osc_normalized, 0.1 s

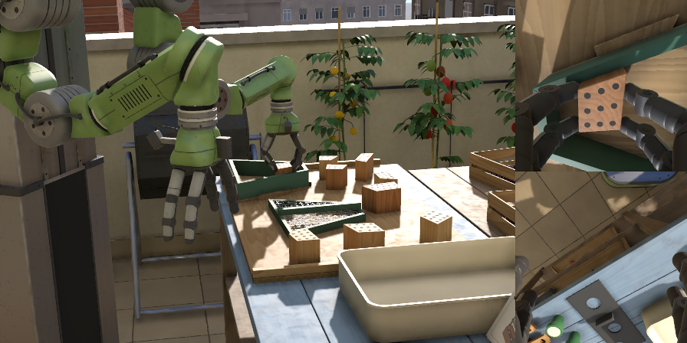R 397 -230 229, 0 0 -100, 0 100 0, 126, tips 18 -74 147, 18 74 147, -18 74 147, -18 -74 147. L 175 612 80, 1 -1 -100, -84 -54 0, 35, tips 18 25 146, 18 -26 146, -18 -26 146, -18 25 146. Base. Camera 950 -1197 613, -41 87 -27, 91 42 -3

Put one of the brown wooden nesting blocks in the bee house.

[0.000, 0.000, 0.000, 0.000, 0.000, 0.000, -1.00, 0.000, 0.000, 0.000, 0.000, 0.000, 0.000, 0.000, 0.000, 0.000, 0.000, 0.000, 0.000, 0.000, 0.000, 0.000, 0.000, 0.000, 0.000, 0.66, 0.000, 0.044, 0.013, 0.000, -0.066, 0.019, 0.000, -0.063, 0.019, 0.000, 0.063, 0.019, 0.000, 0.000, 0.000]
